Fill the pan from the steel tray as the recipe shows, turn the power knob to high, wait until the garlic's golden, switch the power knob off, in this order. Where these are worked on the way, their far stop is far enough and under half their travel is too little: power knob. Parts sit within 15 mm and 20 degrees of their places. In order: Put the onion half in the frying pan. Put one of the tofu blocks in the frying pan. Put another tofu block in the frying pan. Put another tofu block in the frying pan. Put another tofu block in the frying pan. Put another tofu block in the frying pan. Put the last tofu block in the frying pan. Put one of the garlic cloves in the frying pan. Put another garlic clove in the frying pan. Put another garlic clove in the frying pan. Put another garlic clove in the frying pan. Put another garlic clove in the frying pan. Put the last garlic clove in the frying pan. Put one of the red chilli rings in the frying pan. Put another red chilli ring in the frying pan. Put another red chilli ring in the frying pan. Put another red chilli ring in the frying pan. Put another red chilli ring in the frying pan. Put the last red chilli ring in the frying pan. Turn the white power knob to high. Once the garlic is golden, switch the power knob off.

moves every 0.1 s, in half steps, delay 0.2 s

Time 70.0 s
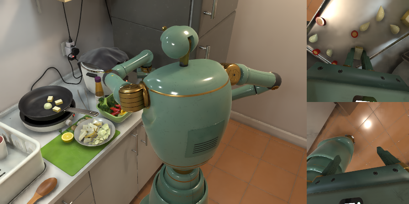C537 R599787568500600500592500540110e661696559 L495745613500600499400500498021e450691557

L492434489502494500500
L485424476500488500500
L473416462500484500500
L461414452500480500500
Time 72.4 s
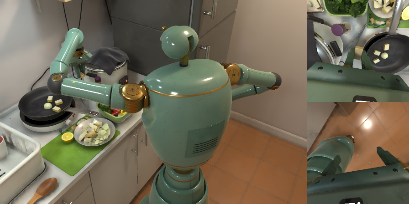C537 R599787567500600500592500540110e661696559 L406694567501600500426501433021e403661498

L395534474500482502500
L397538474500482502500
L400544477500482502500
L402548479500482502500
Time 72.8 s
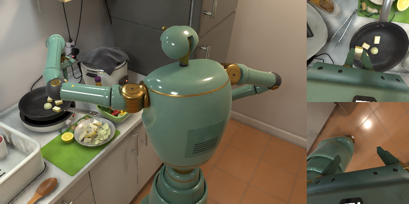C537 R598787567500600500592500540110e661696559 L384700562501600500436500423021e402665494

L406552482500484502500
L414554483502484502500
L427552485501486504500
L443548489499488504500
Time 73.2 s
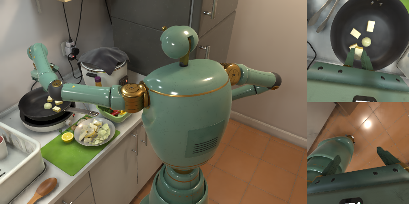C537 R598787567500600500592500540110e661696559 L363710557502600499446500416021e403669499

L462538494499492504500
L478530497500494502500
hold
L496504499
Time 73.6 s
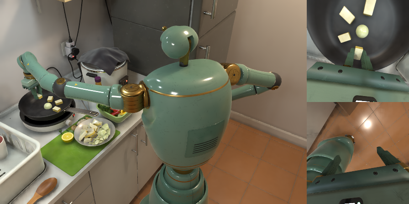C537 R598787568500600500592500540110e661696559 L350721555501600499454500411021e404672508

hold
hold
hold
hold
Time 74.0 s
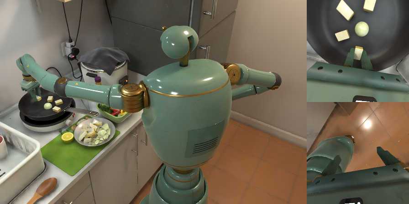C537 R598787567500600500592500540110e661696559 L349723555501600499455500411021e405672510

L502512500
L502524498
L502530498
L500528500
L500520500
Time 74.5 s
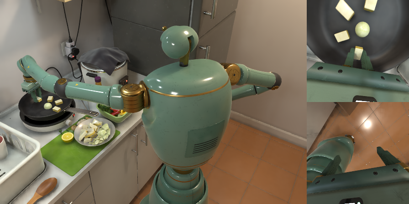C537 R599787567500600500592500540110e661696559 L349725555500600499455500411021e405674509

L500512500
hold
L500500498500500500507
hold
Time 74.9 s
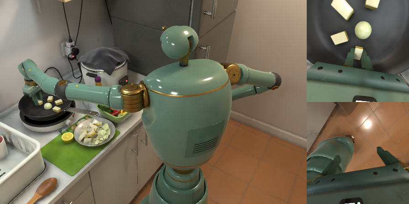C537 R598787568500600500592500540110e661696559 L349730555500600500455500411021e405676509

hold
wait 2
L502500500
hold
hold
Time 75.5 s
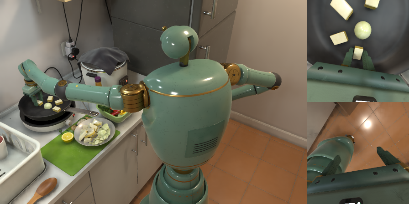C537 R598787567500600500592500540110e661696559 L349730555500600499455500411028e405676509

hold
L500476500
L502450498
L518430501502504500500
L538422502500508500500e491470454
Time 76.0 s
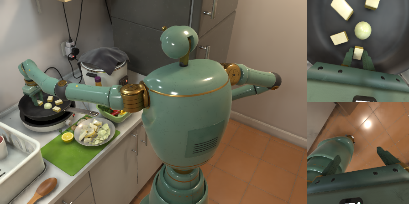C537 R598787567500600500592500540110e661696559 L349729555501600499455500411028e405675509

L562424505500510500500e490472444
L582430506500512500505e490476446
L592438506498512498500
L598444509498512498500
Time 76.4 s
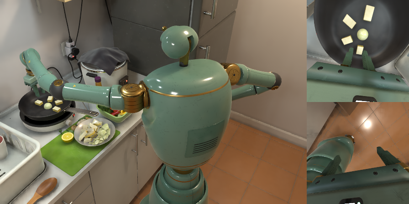C537 R598787567500600500592500540110e661696559 L357713556500600500451500413028e403670500

L601452511500512498500
L603458512500514498500
L607464512499514496500
L609470512499512496500
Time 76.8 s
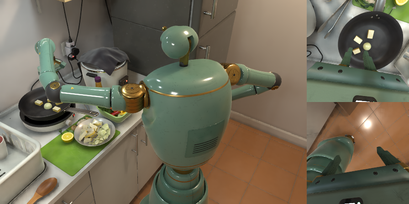C537 R598787567500600500592500540110e661696559 L377701557499600500443499418033e402666491

L611476515498512498500
L611482515498512498500
L613490515501512496500
L615496517501512496500
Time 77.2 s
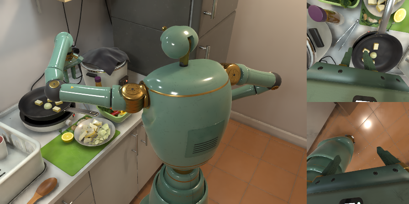C537 R599787567500600500592500540110e661696559 L400695560499600500436499424033e402662491

L613502517498512498500
L613506517498514498500
L612512519500514498500
L610520519500512498500
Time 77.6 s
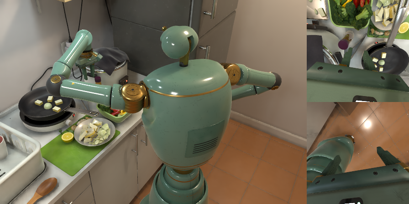C537 R598787567500600500592500540110e661696559 L423693563499600500429499430033e403660497

L610526519500512498500
L608532520500514498500
L606538520500514498500
L604544520500512498500
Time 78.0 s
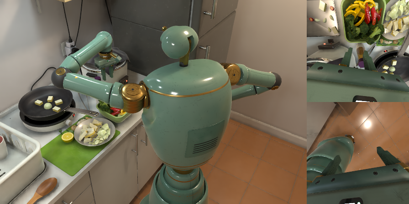C537 R599787567500600500592500540110e661696559 L447697566499600500423499437033e406658509

L600550519500512498500
L598556521500512498500
L594562520500512498500
L590566520500514498500
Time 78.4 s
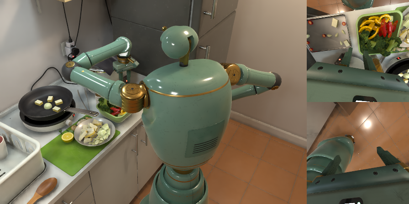C537 R599787567500600500592500540110e661696559 L469707570499600500417499444033e412661526

L582570518500514498500
L576574518502512498500
L562570515502510498500
L547560513500508498500
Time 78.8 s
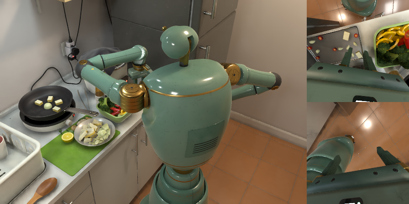C537 R599787568500600500592500540110e661696559 L487721574499600499412499453033e423670542

L529548508500506498500
L518534503502504498500
L508518501
hold
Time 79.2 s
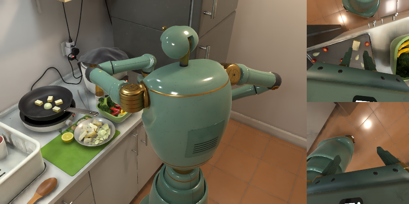C537 R599787568500600500592500540110e661696559 L497733577500600499409499458033e431680548

hold
hold
hold
L502514500
L502530502
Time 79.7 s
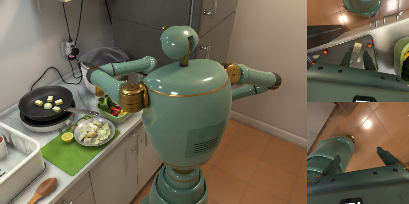C537 R599787567500600500592500540110e661696559 L498736577500600500409500459033e432682548

L502538502
L500536500
L500526498500500500500
L500514498
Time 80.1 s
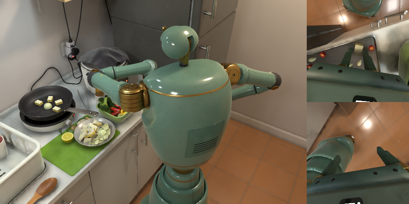C537 R599787568500600500592500540110e661696559 L499742578500600500409500459033e432686548

L500506500
hold
hold
L500498500500500500497
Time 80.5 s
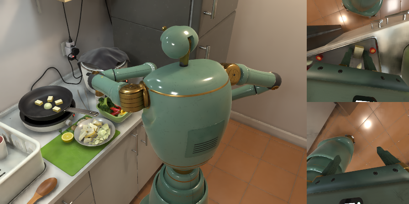C537 R599787568500600500592500540110e661696559 L499745578500600500409500459033e433689547

hold
L500500498500500500497
L500500498
L500500500500500500497
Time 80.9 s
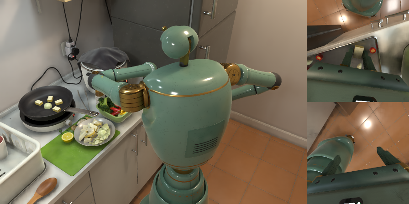C537 R599787568500600500592500540110e661696559 L499745578500600500409500459027e433689547

L500498500
L500498498500500500497
hold
L500500500
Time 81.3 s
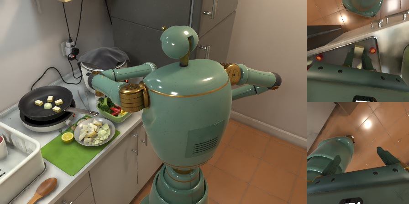C537 R599787568500600500592500540110e661696559 L499745578500600500409500459023e433689547

hold
hold
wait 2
L500480500
L498458498500498500500
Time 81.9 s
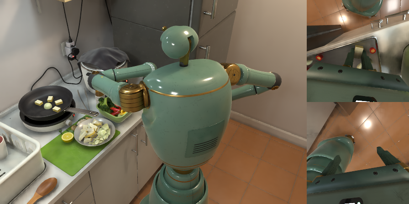C537 R599787567500600500592500540110e661696559 L499745578500600500409500459022e433689547

L489436492500490500500
L478426485500482500500
L459422474500476500500
L442422467500470500500
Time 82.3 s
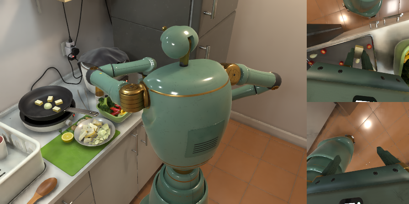C537 R599787568500600500592500540110e661696559 L497735577500600500411500454022e431682548

L429426463498468500500
L421434460498468500500
L415444459498468502500
L409452460498468502500
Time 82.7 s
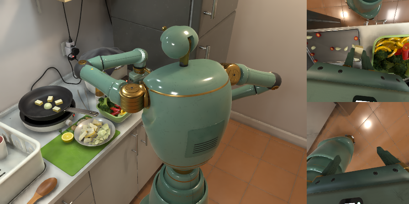C537 R598787567500600500592500540110e661696559 L484719570501600500423501436021e421668539

L403460461498468502500
L400468463498468500500
L398476464498466500500
L396484464500466502500
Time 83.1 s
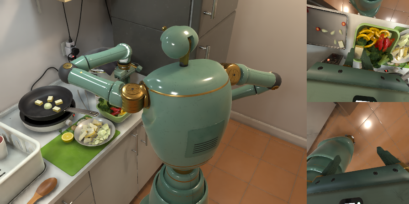C537 R599787567500600500592500540110e661696559 L465710562501600500440501420022e409660519

L394490466500468502500
L394494468498468502500
L393500470498468502500
L391504471498468502500
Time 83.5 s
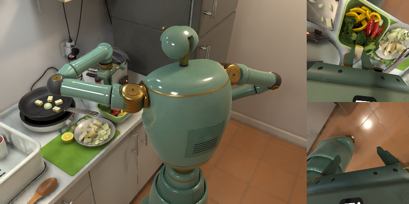C537 R599787567500600500592500540110e661696559 L443706555501600501461501408022e403661497

L391508471500468502500
L391510473500468502500
L392514476500466502500
L392516476498466502500
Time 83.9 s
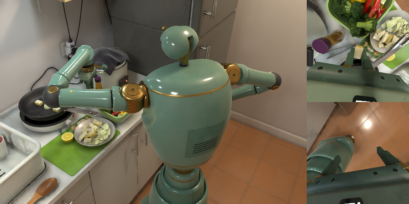C537 R598787567500600500592500540110e661696559 L420707550501600500483500401021e402664482

L390518475498468502500
L390520477500468502500
L392522480500468502500
L392524480500468502500
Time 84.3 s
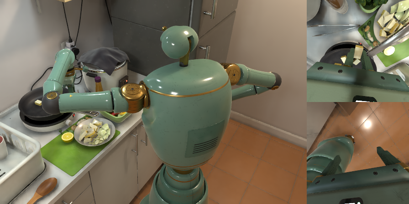C537 R599787567500600500592500540110e661696559 L397711546501600500507500400021e403667475

L392524482500468502500
L392524482499468504500
L395522484499468504500
L401522485500470502500
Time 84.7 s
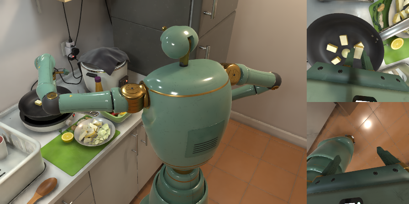C537 R598787567500600500592500540110e661696559 L374716542502600500530499405021e403668475

L415520487500474502500e498496540
L431518490499478504500
L451516493499484504500
L471516494500490502500
